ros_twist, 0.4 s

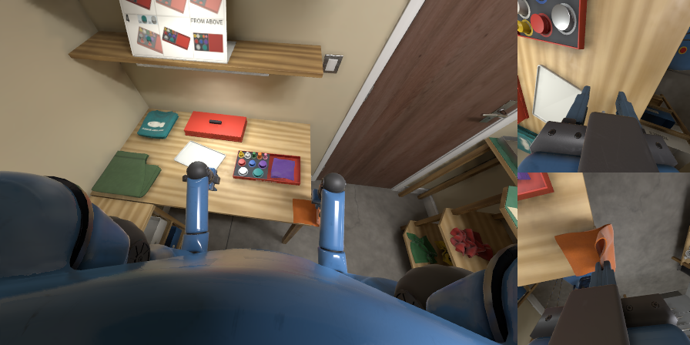R 402 -226 105, 0 -7 -100, 0 -100 7, 3. L 447 276 103, 26 0 -97, -97 0 -26, 49. Base. Camera 97 9 866, 50 7 -86, 14 -99 0

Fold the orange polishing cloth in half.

right_twist: {linear: {x: 0.000, y: 0.080, z: -0.022}, angular: {x: -0.52, y: 0.01, z: 0.01}}
right_gripper: {position: 0.000}
left_twist: {linear: {x: 0.000, y: 0.000, z: 0.000}, angular: {x: 0.00, y: 0.00, z: 0.00}}
left_gripper: {position: 0.049}
cmd_vel: {linear: {x: 0.000, y: 0.000}, angular: {z: 0.000}}
